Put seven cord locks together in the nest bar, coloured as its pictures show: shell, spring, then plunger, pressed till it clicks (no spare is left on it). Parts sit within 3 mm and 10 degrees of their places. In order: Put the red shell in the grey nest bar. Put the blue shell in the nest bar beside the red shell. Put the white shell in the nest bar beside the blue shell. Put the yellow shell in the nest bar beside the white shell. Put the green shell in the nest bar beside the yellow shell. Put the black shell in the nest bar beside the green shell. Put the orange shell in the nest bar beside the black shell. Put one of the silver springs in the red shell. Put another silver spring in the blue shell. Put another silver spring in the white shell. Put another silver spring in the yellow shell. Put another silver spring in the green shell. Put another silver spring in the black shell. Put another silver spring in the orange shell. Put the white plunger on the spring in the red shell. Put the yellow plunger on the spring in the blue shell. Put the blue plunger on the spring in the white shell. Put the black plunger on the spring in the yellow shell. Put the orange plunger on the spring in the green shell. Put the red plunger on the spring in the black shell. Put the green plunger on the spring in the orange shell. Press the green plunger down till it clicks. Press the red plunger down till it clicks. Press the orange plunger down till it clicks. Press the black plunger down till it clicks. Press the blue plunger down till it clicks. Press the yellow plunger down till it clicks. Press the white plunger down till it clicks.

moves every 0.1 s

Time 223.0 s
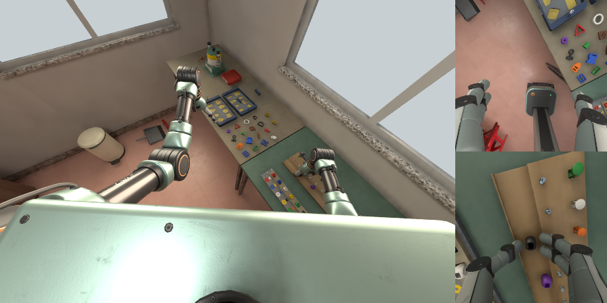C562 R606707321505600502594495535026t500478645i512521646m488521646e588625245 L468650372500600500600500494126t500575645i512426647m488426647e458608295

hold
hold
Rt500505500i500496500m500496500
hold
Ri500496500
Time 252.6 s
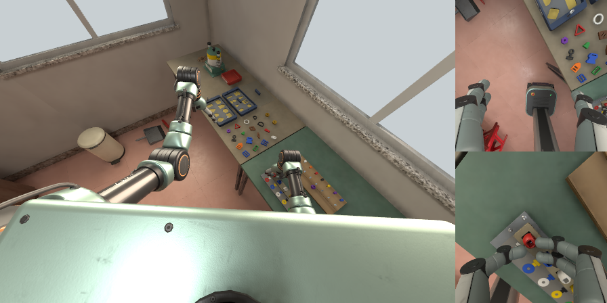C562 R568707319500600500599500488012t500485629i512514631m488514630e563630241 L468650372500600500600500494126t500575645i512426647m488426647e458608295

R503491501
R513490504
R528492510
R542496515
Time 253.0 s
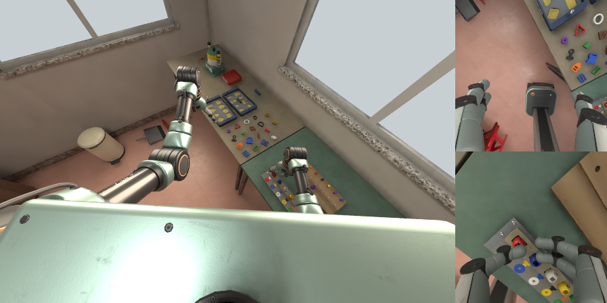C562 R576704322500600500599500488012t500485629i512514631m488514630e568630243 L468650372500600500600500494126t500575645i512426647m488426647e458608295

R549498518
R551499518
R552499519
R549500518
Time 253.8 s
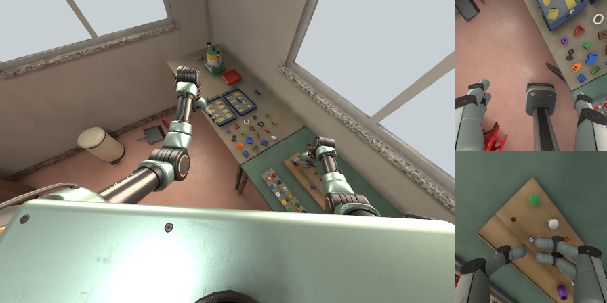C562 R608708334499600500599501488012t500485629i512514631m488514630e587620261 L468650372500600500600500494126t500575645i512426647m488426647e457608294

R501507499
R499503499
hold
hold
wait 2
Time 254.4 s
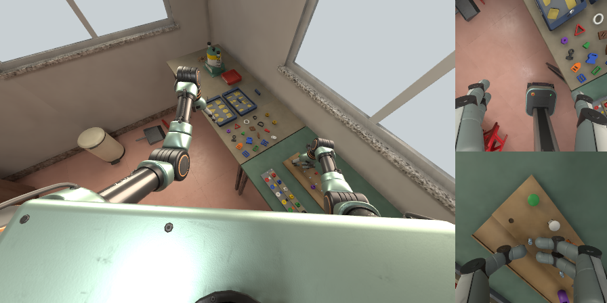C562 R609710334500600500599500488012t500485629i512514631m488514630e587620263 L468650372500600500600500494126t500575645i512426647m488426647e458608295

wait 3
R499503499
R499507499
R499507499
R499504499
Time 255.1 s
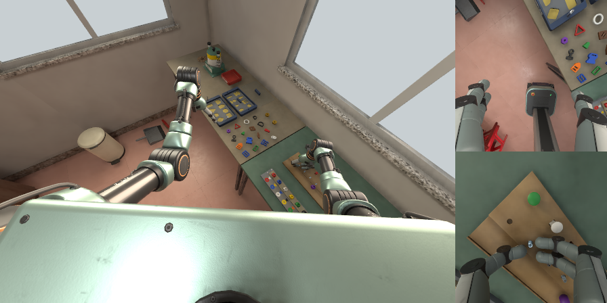C562 R609712334500600500599500488012t500485629i512514631m488514630e587620264 L468650372500600500600500494126t500575645i512426647m488426647e458608295

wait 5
Rt500499500
hold
Rm500500501
hold
hold
Rt500505500i500495500m500495500
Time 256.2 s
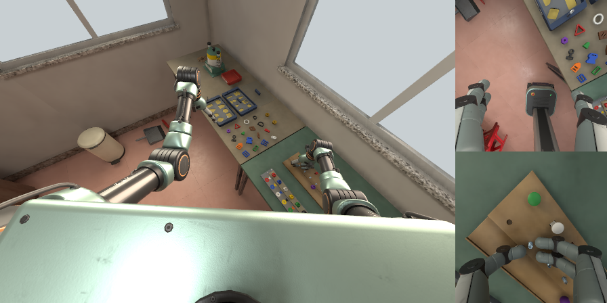C562 R609712334500600500599500488012t500484629i512514630m488514631e586620265 L468650372500600500600500494126t500575645i512426647m488426647e458608295

hold
Rm500495500
Rt500504500i500495500m500495500
Rt500503500i500495500m500495500
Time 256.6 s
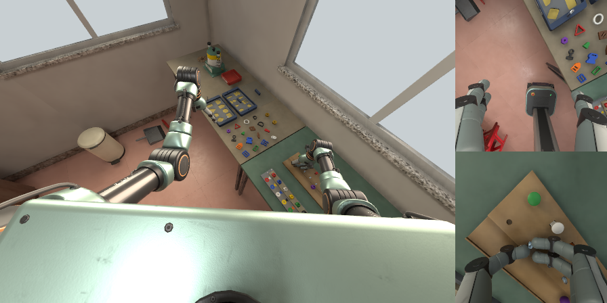C562 R609712334500600500599500488001t500490629i512508630m488508630e586620265 L468650372500600500600500494126t500575645i512426647m488426647e458608295

Rt500503500m500495500
Rt500499500i500500499m500501500
hold
hold
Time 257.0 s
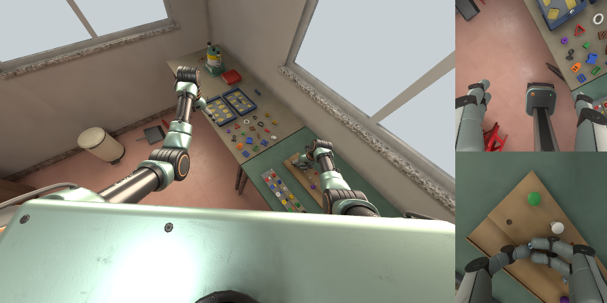C562 R609712334500600500599500488000t500490629i512508630m488507630e587620265 L468650372500600500600500494126t500575645i512426647m488426647e458608295

hold
R499498499
R499495499i500499500m500499500
R500490499
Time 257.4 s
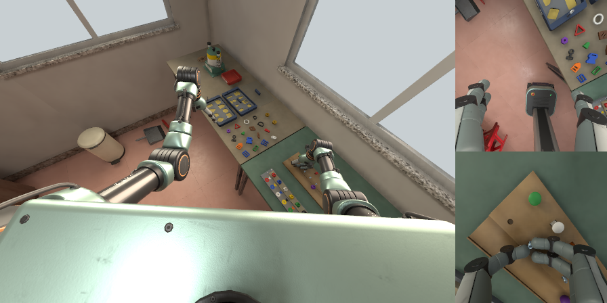C562 R608712334500600500599500488001t500489629i512508630m488507630e586620264 L468650372500600500600500494126t500575645i512426647m488426647e458608294

R500484499t500501500
R494481495
R486480488
R474483480
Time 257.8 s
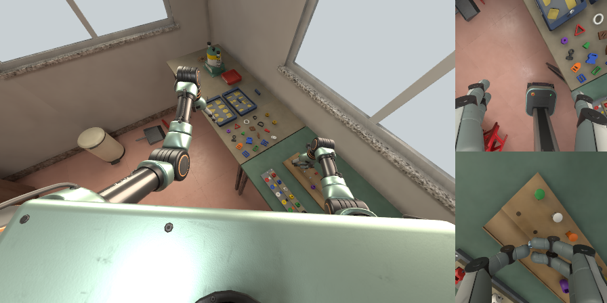C562 R605704331500600500599500488001t500490629i512508630m488507630e587622258 L468650372500600500600500494126t500575645i512426647m488426647e457608294

R463490472
R456497467
R453499464
R456500466
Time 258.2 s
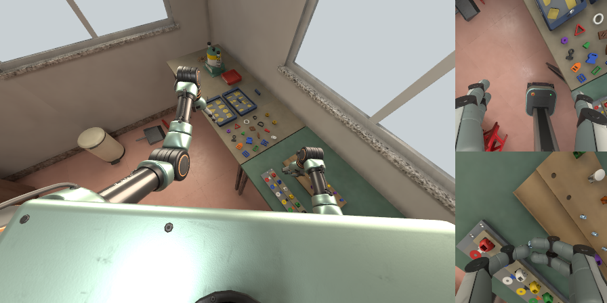C562 R587703318500600500599500488000t500490629i512508630m488507630e580628242 L468650372500600500600500494126t500575645i512426647m488426647e458608295

R461500471
R469501477
R478502483
R486503489
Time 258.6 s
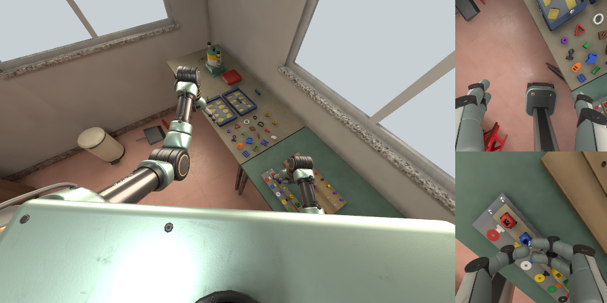C562 R576704310500600500599500488000t500490629i512508630m488507630e571630232 L468650372500600500600500494126t500575645i512426647m488426647e458608295

R493503494
R497502497
hold
hold
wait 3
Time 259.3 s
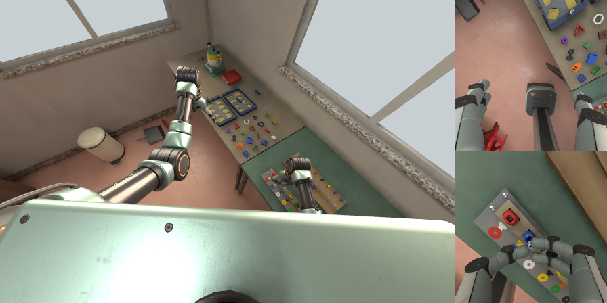C562 R574705309500600500599500488000t500490629i512508630m488507630e569630230 L468650372500600500600500494126t500575645i512426647m488426647e458608295

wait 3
R499501499
R499503499
R499505500
R500505500
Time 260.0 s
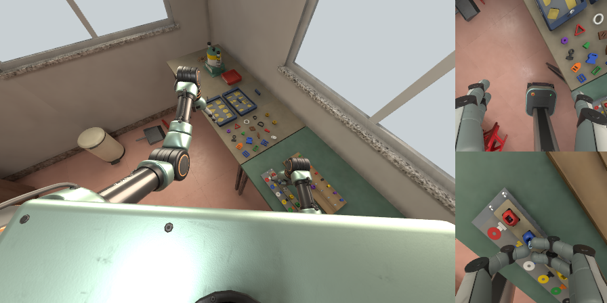C562 R574706309500600500599500488000t500490629i512508630m488507630e568630231 L468650372500600500600500494126t500575645i512426647m488426647e458608295

R500504499
hold
R499500499
hold
hold
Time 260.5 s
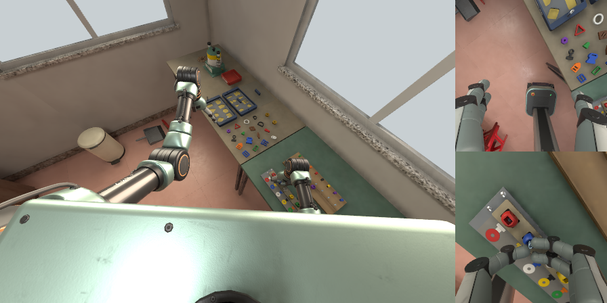C562 R574707309500600500599500488000t500490629i512508630m488507630e568630231 L468650372500600500600500494126t500575645i512426647m488426647e458608295

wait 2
Ri500499500
Rt500498500i500502500m500502500
Rt500497500i500503500m500503500
Rt500495500i500505500m500505500
Rm500506500
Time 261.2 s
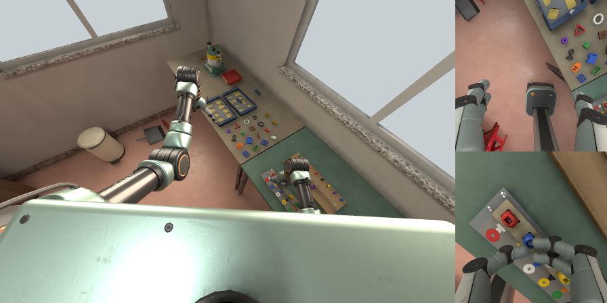C562 R574707309500600500599500488004t500488630i512510630m488508630e568630231 L468650372500600500600500494126t500575645i512426647m488426647e458608295

Rt500498500i500503500
hold
Ri500501500
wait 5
R501497499
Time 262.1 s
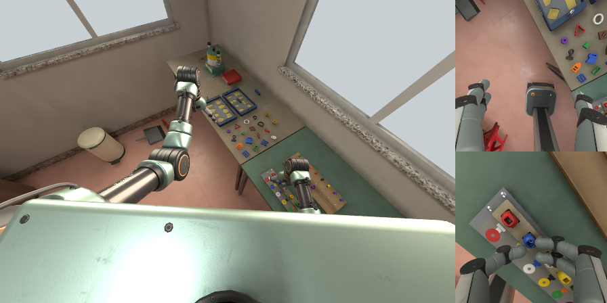C562 R574707309500600500599500488011t500485630i512514631m488514630e568630231 L468650372500600500600500494126t500575645i512426647m488426647e458608295

R504492500
R514490504
R528492511
R541495517
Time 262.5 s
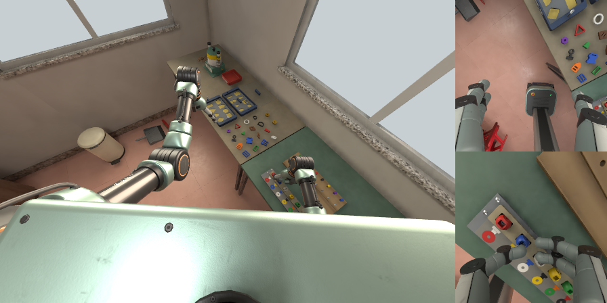C562 R580705311500600500599500489011t500485630i512514631m488514630e574630233 L468650372500600500600500494126t500575645i512426647m488426647e458608295

R548498519
R552499520
R551499520
R547500519
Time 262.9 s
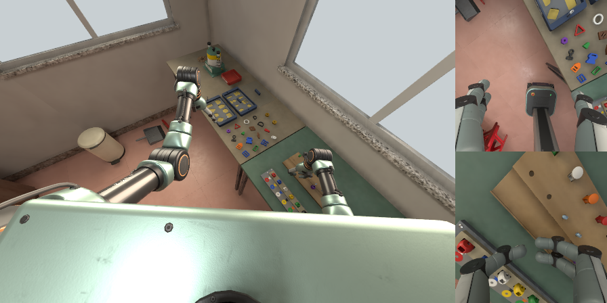C562 R601705319500600500599500488011t500485630i512514631m488514630e587625243 L468650372500600500600500494126t500575645i512426647m488426647e457608295

R541502515
R531505511
R516510506
R505510502
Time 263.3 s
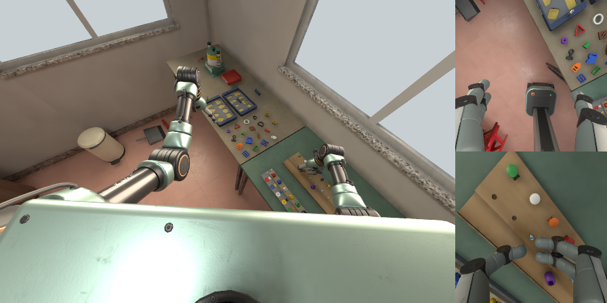C562 R614707324500600500599500488011t500485630i512514631m488514630e593621252 L468650372500600500600500494126t500575645i512426647m488426647e457608295

R500507499
R499503499
hold
hold
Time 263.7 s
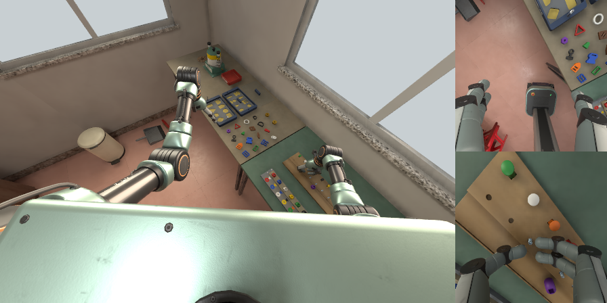C562 R614710324500600500599500488011t500485630i512514631m488514630e592621253 L468650372500600500600500494126t500575645i512426647m488426647e458608295

hold
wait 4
R499503499
R499507499
R499506500
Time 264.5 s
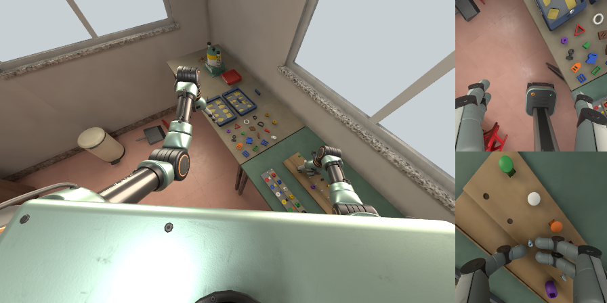C562 R614712324500600500599500488011t500485630i512514631m488514630e592621254 L468650372500600500600500494126t500575645i512426647m488426647e458608295

R499503500
hold
hold
hold
R500499499
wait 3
Rt500505500i500495500m500496500
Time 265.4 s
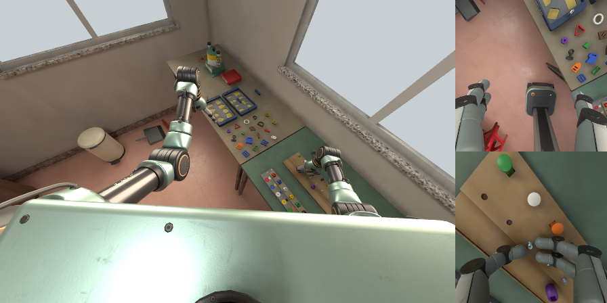C562 R614712324500600500599500488011t500485629i512514630m488514630e591621255 L468650372500600500600500494126t500575645i512426647m488426647e458608295

hold
Rt500505500m500496500
R499499499t500504500i500495500m500496500
Rt500503500i500495500m500496500
